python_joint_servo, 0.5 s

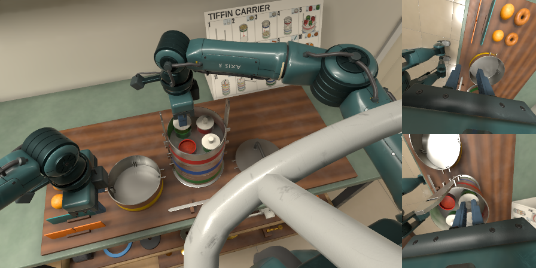R joints 99 5 -96 65 -80 89 -24, 526 13 215, 0 0 -100, 99 -11 0, 12. L joints 122 56 -124 118 103 -76 -42, 397 247 195, 0 -1 -100, 99 -12 0, 36. Torso joints 455. Base. Camera 129 99 748, 52 -18 -83, -35 -94 -2
right.servo_j([1.727, 0.085, -1.680, 1.138, -1.395, 1.551, -0.416])
right.gripper.move(0.012)
left.servo_j([2.134, 0.982, -2.169, 2.062, 1.792, -1.322, -0.732])
left.gripper.move(0.036)
torso.move(0.455)
base.move(0.000, 0.000, 0.000)

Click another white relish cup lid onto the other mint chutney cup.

right.servo_j([1.683, 0.084, -1.702, 1.140, -1.423, 1.508, -0.414])
right.gripper.move(0.000)
left.servo_j([2.132, 0.980, -2.169, 2.059, 1.792, -1.322, -0.734])
